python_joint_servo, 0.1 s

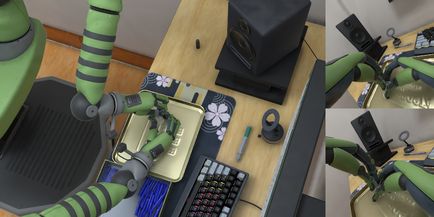R joints 25 76 39 93 46 22 -74, 595 104 23, -42 77 -48, 83 54 14, 25, tips 16 22 147, 23 62 144, 7 64 144. L joints 5 60 39 117 69 -96 -40, 593 104 60, 18 22 -96, -72 -63 -28, 9, tips 14 -31 146, 23 -55 143, 6 -55 144. Torso joints 414. Camera 939 -325 1309, -24 33 -91, 92 38 -11
right.servo_j([0.436, 1.331, 0.675, 1.632, 0.796, 0.378, -1.297])
right.gripper.move(0.025)
right.move_thumb(0.016, 0.022, 0.147)
right.move_index(0.023, 0.062, 0.144)
right.move_middle(0.007, 0.064, 0.144)
left.servo_j([0.095, 1.041, 0.681, 2.038, 1.197, -1.670, -0.698])
left.gripper.move(0.009)
left.move_thumb(0.014, -0.031, 0.146)
left.move_index(0.023, -0.055, 0.143)
left.move_middle(0.006, -0.055, 0.144)
torso.move(0.414)

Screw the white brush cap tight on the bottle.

right.servo_j([0.433, 1.330, 0.674, 1.631, 0.796, 0.378, -1.295])
right.gripper.move(0.011)
right.move_thumb(0.017, 0.035, 0.147)
right.move_index(0.022, 0.055, 0.142)
right.move_middle(0.006, 0.057, 0.142)
left.servo_j([0.181, 0.942, 0.657, 2.199, 0.951, -1.444, -0.834])
left.gripper.move(0.000)
left.move_thumb(0.016, -0.046, 0.145)
left.move_index(0.022, -0.045, 0.139)
left.move_middle(0.006, -0.047, 0.141)
